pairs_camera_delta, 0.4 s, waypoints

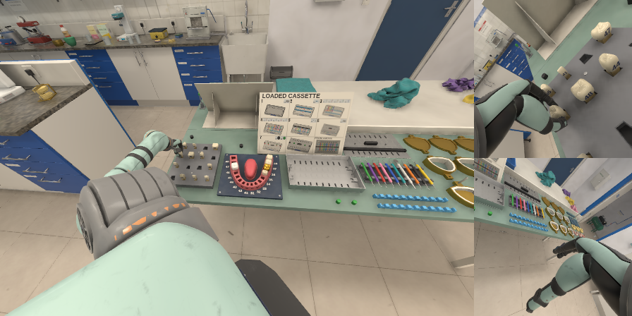R 484 247 267, 5 68 73, 78 -49 39, 81, tips 13 -10 103, 18 89 104, 3 90 105. L -289 -22 863, 6 67 74, -10 74 -67, 10, tips 13 -23 105, 13 -55 105, 6 -36 62. Base. Head 52 45. Camera 1429, -5 -68 -74

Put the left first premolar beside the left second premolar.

R: position x=+0 y=+0 z=+0 | L: position x=+1 y=-4 z=-3 grip=-10 thumb thumb_x=+1 thumb_y=-13 thumb_z=-4 index index_x=+2 index_y=+12 index_z=-4 middle middle_x=+0 middle_y=+0 middle_z=-3 | base forward=+0 left=+0 turn_left=+0.0 | head pan=-0.1 tilt=+0.0
